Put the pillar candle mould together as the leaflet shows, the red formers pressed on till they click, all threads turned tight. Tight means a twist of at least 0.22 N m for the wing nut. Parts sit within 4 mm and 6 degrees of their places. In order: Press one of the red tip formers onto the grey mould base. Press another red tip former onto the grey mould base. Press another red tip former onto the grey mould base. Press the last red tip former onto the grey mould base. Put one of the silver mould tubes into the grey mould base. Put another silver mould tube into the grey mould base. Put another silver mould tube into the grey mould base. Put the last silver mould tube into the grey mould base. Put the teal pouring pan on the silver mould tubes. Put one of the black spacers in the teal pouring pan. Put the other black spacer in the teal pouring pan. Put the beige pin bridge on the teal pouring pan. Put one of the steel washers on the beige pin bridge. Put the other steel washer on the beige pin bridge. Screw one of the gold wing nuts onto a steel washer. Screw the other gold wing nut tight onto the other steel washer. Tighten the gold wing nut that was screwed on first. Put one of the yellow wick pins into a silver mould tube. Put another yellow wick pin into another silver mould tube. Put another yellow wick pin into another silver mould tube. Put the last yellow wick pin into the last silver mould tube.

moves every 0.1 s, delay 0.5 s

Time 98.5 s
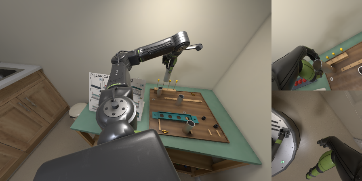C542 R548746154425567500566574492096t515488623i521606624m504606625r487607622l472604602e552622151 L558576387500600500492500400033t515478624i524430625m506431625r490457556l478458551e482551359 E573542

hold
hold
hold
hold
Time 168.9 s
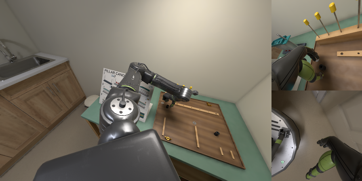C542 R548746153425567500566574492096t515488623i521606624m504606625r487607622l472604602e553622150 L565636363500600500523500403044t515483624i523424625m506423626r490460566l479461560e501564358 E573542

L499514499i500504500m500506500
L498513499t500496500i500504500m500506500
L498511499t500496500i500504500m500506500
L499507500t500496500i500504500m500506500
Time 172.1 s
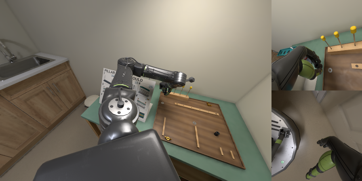C542 R548746153426567500566574492096t515488623i521606624m504606625r487607622l472604602e553622150 L557616376500600501516501401013t515470624i523442625m506441625r491459557l479459553e488558359 E573542

L459473537501507500500t500491498m500504499
L455482536502507501500t500490497i499505498m500505498r500499499e467501489
Re499500501 L452489535502506501500e467504486
L449495533501506500500t500490497i499506498
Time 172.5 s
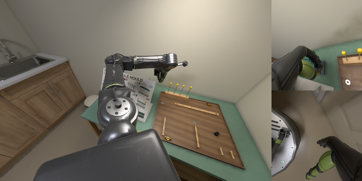C542 R548746153426567500566574492096t515488623i521606624m504606625r487607622l472604602e553622150 L546598392499600502508502400013t515470624i523442625m506441625r490458557l478459552e474553358 E573542

L447498531501506500500i499505499
L445500527501506500500
L444500524502506500500
L443501520502506500500e475506482
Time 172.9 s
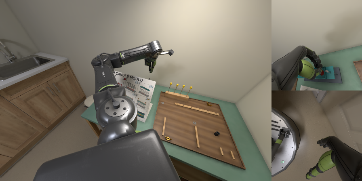C542 R549746153426567500567574492096t515488623i521606624m504606625r487607622l472604602e553622150 L528588408499600503499503400013t515469624i524442625m506441625r490457556l478459551e460552353 E573542

L442503516501506500500e477507482
L445504512501505500500e480507483
L448504508501504500500
L456504506501503500500
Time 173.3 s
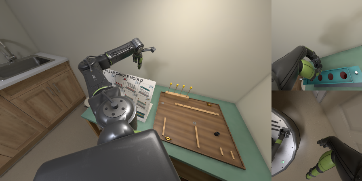C542 R549746153426567500567574492096t515488623i521606624m504606625r487607622l472604602e553622150 L505588421499600504490504401013t515469624i523442625m506441625r490457556l478459551e447554347 E573542

L463506505501503500500
L474509503
L483511502t501491498
L493506501t501493498i500504498
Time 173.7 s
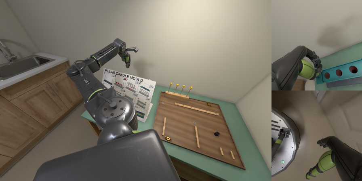C542 R549746153426567500567574492096t515488623i521606624m504606625r487607622l472604602e553622150 L481590428500600505482505402013t515469624i523442625m506441625r490457556l478459551e437556339 E573542

L499501500t501493499i500504499m500504499
L501499499
hold
hold
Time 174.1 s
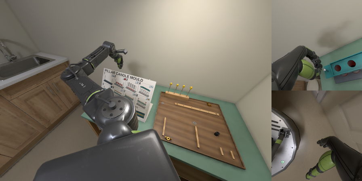C542 R549746153426567500567574492096t515488623i521606624m504606625r487607622l472604602e553622150 L466594430500600506479506403013t515469624i523442625m506441625r490457556l478459551e432558334 E573542

hold
L502499499
L503499499
hold
hold
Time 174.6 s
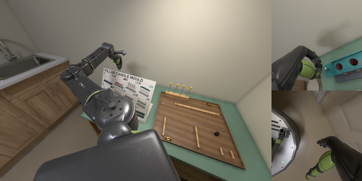C542 R549746153426567500567574492096t515488623i521606624m504606625r487607622l472604602e553622150 L464595431500600506479506402013t515470624i524443625m506441625r490457556l478459551e432559334 E573542

hold
L502503499498500502500
L502507500497500503500
L502508500
L502508500
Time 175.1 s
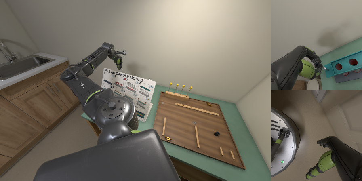C542 R549746153426567500567574492096t515488623i521606624m504606625r487607622l472604602e553622150 L465595430500600506479506402013t515470624i524443625m506441625r490457556l478459551e432559334 E573542

L501506499
L500503499
L501501499
hold
hold
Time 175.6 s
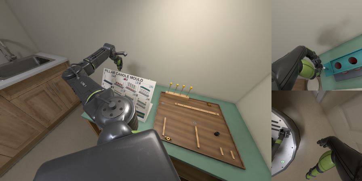C542 R549746153426567500567574492096t515488623i521606624m504606625r487607622l472604602e553622150 L465598431497600504479503402013t515470624i524443625m506441625r490457556l478459551e433558335 E573542

hold
L501499500
L501499500499500500500
L502502500
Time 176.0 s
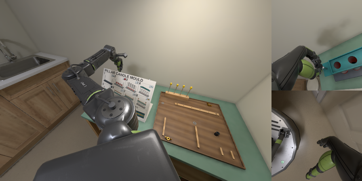C542 R549746153426567500567574492096t515488623i521606624m504606625r487607622l472604602e553622150 L465600431497600504479503402013t515470624i524443625m506441625r490457556l478459551e433559335 E573542

L501505500
L501508500
L501510499
L501513499
L501516499
